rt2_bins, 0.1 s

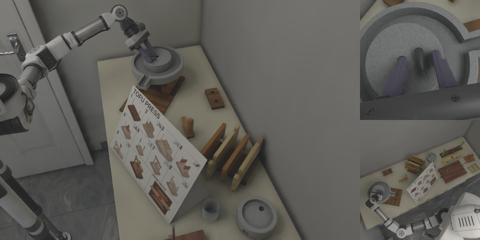R 860 115 199, 23 -58 -78, -93 -36 -1, 36. Base. Camera 206 -776 1020, 45 48 -75, 73 -68 0

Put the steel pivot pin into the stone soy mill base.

0 128 128 130 133 131 128 171 128 128 128
